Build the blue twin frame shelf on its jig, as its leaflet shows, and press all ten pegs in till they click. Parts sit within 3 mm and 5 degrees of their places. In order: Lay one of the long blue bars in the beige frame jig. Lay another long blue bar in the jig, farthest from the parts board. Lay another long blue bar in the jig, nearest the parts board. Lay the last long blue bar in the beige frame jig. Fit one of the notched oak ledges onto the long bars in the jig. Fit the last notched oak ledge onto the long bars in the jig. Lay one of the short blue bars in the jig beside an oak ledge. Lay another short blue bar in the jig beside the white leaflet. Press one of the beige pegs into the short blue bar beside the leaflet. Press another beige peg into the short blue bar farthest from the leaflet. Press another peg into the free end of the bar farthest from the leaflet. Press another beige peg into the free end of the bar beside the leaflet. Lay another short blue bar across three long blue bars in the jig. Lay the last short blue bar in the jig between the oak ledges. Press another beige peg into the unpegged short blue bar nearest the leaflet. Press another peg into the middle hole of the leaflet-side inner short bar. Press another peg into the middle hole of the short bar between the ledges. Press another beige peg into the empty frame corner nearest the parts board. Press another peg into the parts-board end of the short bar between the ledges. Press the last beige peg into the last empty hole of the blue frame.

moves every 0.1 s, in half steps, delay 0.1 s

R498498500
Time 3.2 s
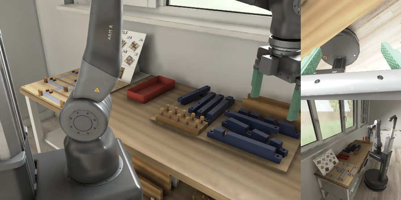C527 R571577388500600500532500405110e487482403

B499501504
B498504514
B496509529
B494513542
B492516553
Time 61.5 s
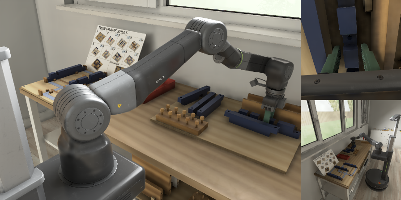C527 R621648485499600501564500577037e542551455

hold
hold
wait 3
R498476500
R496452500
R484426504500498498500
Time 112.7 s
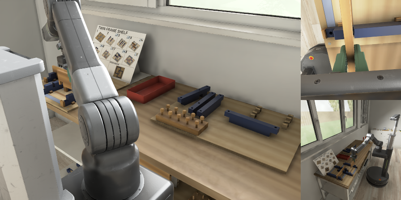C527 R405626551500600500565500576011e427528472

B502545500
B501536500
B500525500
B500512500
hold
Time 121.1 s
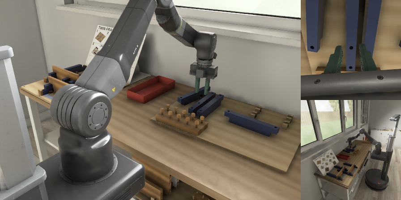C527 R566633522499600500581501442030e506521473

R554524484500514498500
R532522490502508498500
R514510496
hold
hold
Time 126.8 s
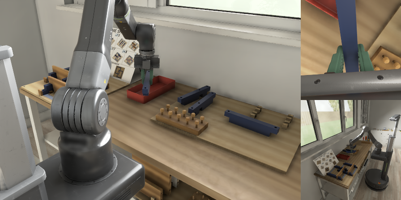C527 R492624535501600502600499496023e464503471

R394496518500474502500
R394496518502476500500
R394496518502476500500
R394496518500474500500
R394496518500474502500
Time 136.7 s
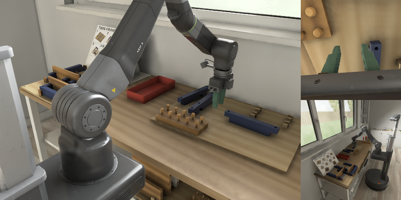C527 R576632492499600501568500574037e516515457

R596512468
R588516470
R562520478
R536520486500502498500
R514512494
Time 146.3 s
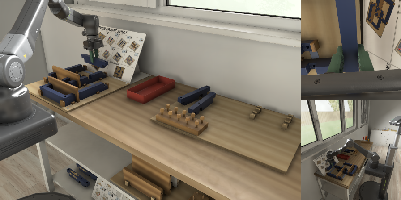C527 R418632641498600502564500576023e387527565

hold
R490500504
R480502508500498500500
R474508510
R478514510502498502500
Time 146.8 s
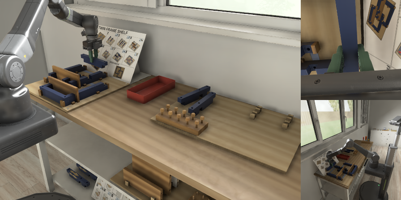C527 R414633642498600501564500577023e385529567

R488520506504500504500
R494522502504500504500
R498520498
R500518498502500502500
R500518496
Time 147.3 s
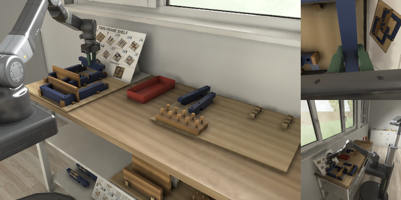C527 R413639644495600504564500577023e385531569

R500516496
R502510494
R506504492
R504504494498498496500
R500506498496500494500
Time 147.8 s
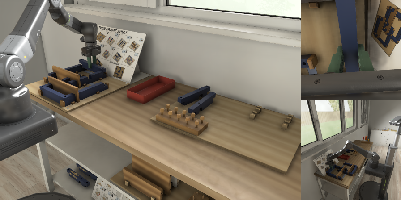C527 R413643643495600504563500577023e385533570

R498510500494500494500
R496516500494500494500
R496520500
R498516500
R498510500
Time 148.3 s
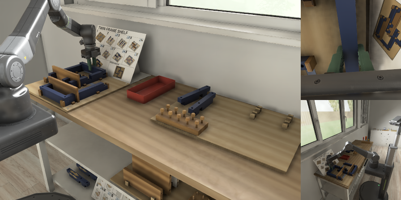C527 R413647643500600499564500577023e384537572

R498506500
hold
hold
R500498498500500500500
hold
hold
hold
R500496498
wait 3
R500498498500500500510
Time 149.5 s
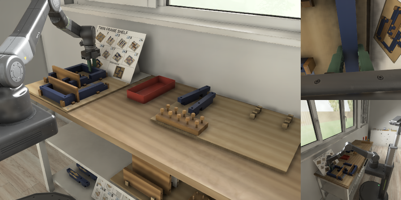C527 R413648643501600499564500577023e384537572

hold
hold
hold
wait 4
R500478498502498502500
R500458496504500502500
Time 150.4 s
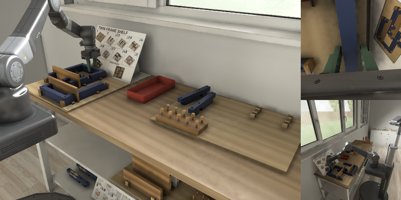C527 R413646644500600499563500577033e384536572

R508438484502504500500
R520430468500510500496
R538440446500518500500
R554456426500522500500
R562472414500526500500
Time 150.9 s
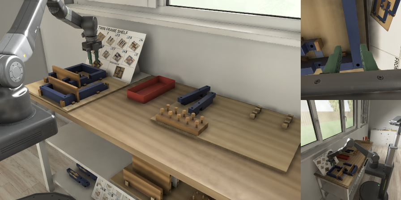C527 R423631630500600500574500567029e388522562

R562484410500528500500
R562492410500528500500
R564494410500528500500
R564496410500530500500
R564496408498528500500
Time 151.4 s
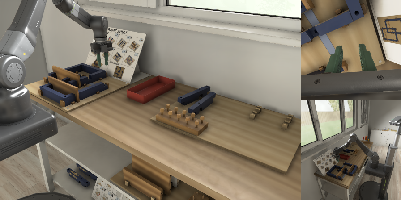C527 R439629608500600501589500546029e397512549

R564498408498528500500
R562498410500528500500
R562498410500528500500
R564496410500528500500
R564496410498528500500
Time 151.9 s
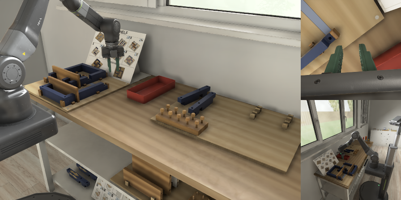C527 R457629584500600501598500521029e407506538

R562496410498528500500
R562498412500528498500
R562498412500528498500
R562498410500530500500
R562498410498530500500
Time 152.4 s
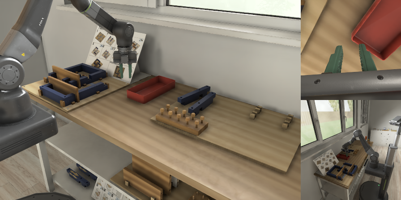C527 R475628560500600501600500494029e418504526

R562496410498528500500
R562496412500528500500
R562498412500528498500
R562498412498528498500
R562498412498528500500
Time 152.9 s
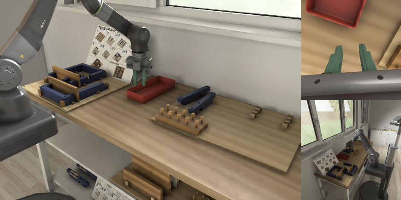C527 R494628533500600500593500464029e428505515

R562498412500528500500
R560500412500528500500
R560502412500528500500
R556508420500526498500
R548510430498522498500
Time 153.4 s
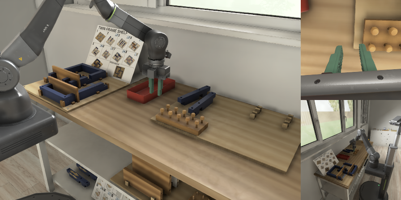C527 R510629512500600501582501443029e440510503

R532516450498516500500
R518518472500510500500
R506512488
hold
hold
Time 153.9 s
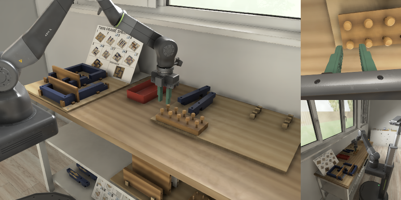C527 R515633504499600500577501436029e445514500

hold
R498498500
hold
R496498502
hold
R496498502
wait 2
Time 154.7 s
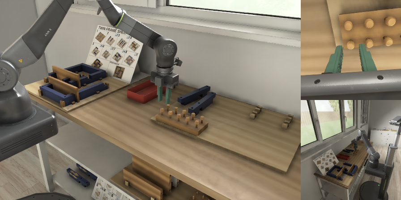C527 R515633505500600500577501436029e444514500

hold
R492508494500500498500
R486520490
R488530492
R494534496
R498530498
R498522500
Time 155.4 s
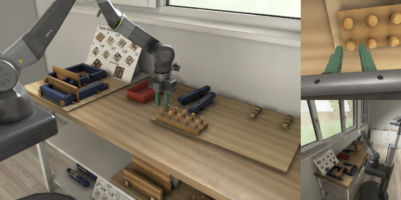C527 R513640503500600500577500437029e447517500

R498510500
hold
R498498500
R498498500498500500470
hold
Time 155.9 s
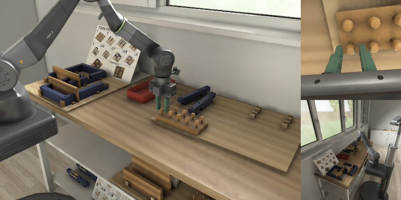C527 R514642503500600500577500436029e448518501

hold
hold
hold
hold
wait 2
R498476500
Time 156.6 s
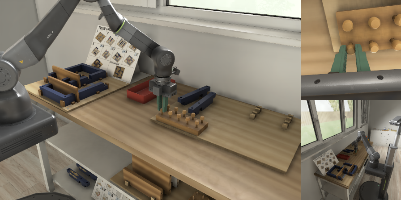C527 R514642503500600500577500436015e448518501

R496450500
R492422506
R486406514
R472408536
R456424556
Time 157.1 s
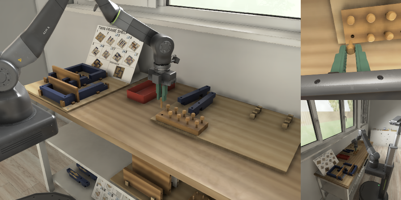C527 R511622507500600500577499436015e437507500

R442446574
R436466582
R432482586
R432492588502500500500
R432498588
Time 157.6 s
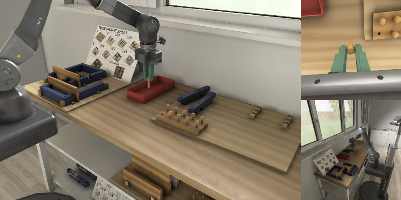C527 R494614529501600499577499436015e422499508

R432504588
R432506588
R432506588
R432506588
R432508586
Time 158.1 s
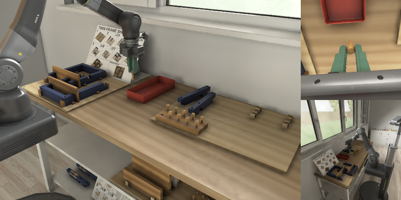C527 R477615551501600500577499436015e412497519

R432508586
R434506588
R434506588
R434508586
R432508586
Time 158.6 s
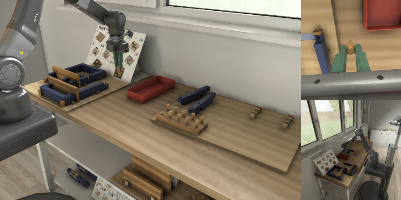C527 R456618578501600500577499436015e404500530

R434506588
R434506586
R434508586
R434506588
R434506586
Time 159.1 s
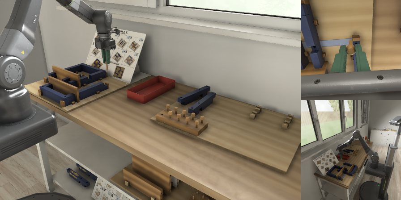C527 R440620600501600500577499436015e395505543

R434506586
R434508586
R434508586
R434506586
R434506586
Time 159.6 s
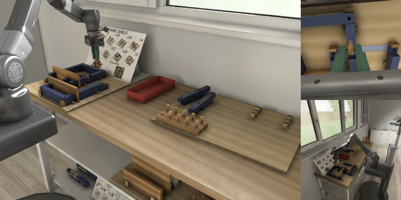C527 R421622624501600500577499436015e386514556

R434508586
R434510584
R436512584
R438516582
R442520576
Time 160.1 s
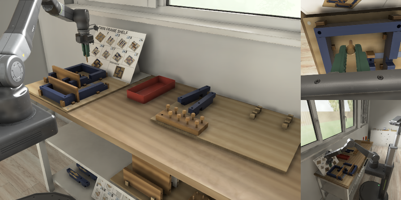C527 R401626651501600499577499436015e376530569

R458522554
R474520532
R490510512
hold
R500498498
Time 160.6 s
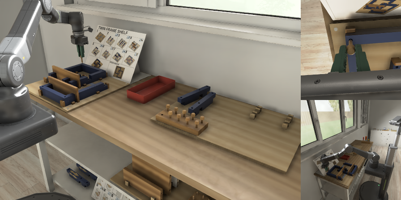C527 R394631659501600500577499436015e373540575

hold
hold
R500500496
R500504494
R500512496
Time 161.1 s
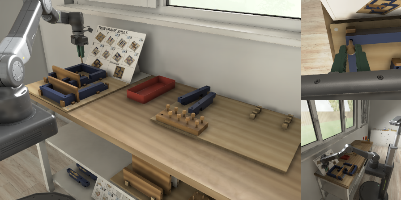C527 R394631659501600500577499436015e373540575

R500518496
R500524498
R500524498500500500500
R500520498
R500522498
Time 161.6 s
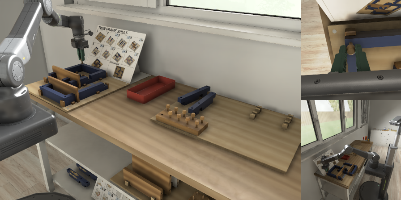C527 R394637659501600500577499436015e373543576

R500520498
R500526496
R500530496
R500524496
hold
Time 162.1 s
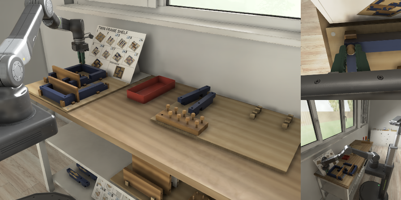C527 R394641659501600500577499436015e373545577

R500510496
hold
hold
R500504496
R500500496498500500512
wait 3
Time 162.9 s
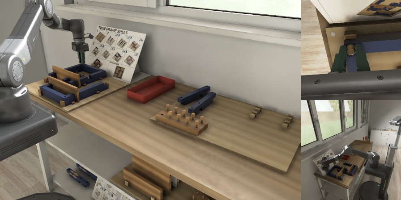C527 R394641659501600499577499436015e373545577

hold
R500496498
hold
hold
hold
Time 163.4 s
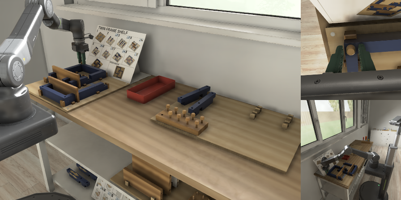C527 R394641659501600499577499436027e373545577

hold
hold
R502498496
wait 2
R500498496
hold
R500494496
R502476496
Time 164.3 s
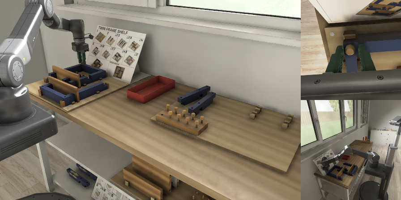C527 R394641659501600499577499436027e373545577

R508456490
R526444468
R544444442500500500503
R560456424
R566472418
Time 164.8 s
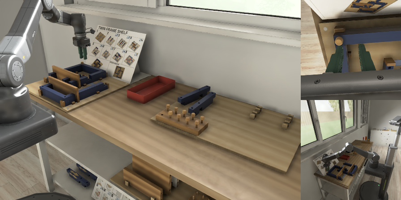C527 R403629648501600499577499437027e378530569

R570484416
R570490414
R570494414
R570498414
R570498414
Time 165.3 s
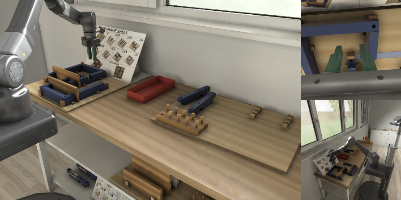C527 R421627628501600500577499437030e388516557

R570498414500502500500
R570498414
R570500414500500500500
R570500414
R570498414
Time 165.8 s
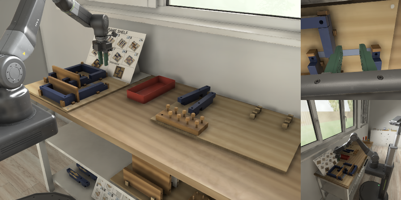C527 R441627605500600500577500436030e399509546

R568498414
R568498414
R570500414
R570500414
R570500416
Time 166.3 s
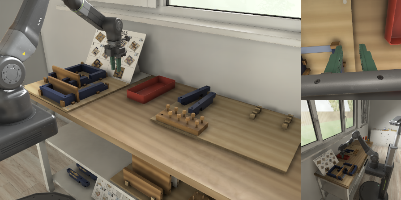C527 R461627581500600500577500436030e410506535

R568498416
R568500414
R568500414
R568500416
R568498416
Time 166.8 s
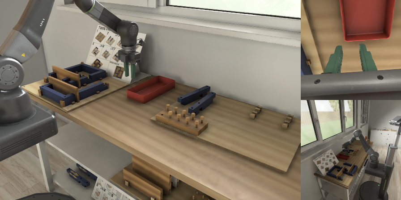C527 R480627558500600500577500436030e421506524

R570498416
R570500416500502500500
R568500416
R568500416
R568502416
